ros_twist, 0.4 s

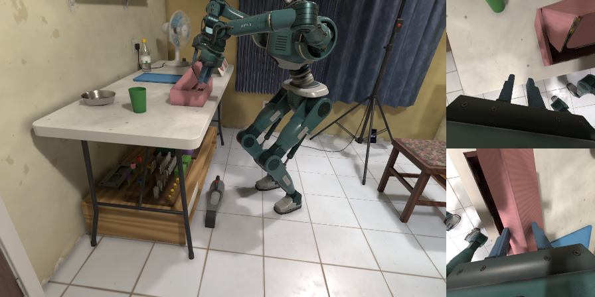R 498 -90 907, 27 -14 -95, 83 -47 31, 45. L 556 160 889, 31 -18 -93, -81 -56 -16, 26. Base. Camera 902 1215 1153, -35 -81 -47, -93 37 4

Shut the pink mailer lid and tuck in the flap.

right_twist: {linear: {x: -0.037, y: 0.020, z: -0.068}, angular: {x: -0.34, y: -0.59, z: -0.01}}
right_gripper: {position: 0.041}
left_twist: {linear: {x: 0.000, y: 0.004, z: 0.003}, angular: {x: 0.01, y: 0.02, z: -0.03}}
left_gripper: {position: 0.026}
cmd_vel: {linear: {x: 0.000, y: 0.000}, angular: {z: 0.000}}
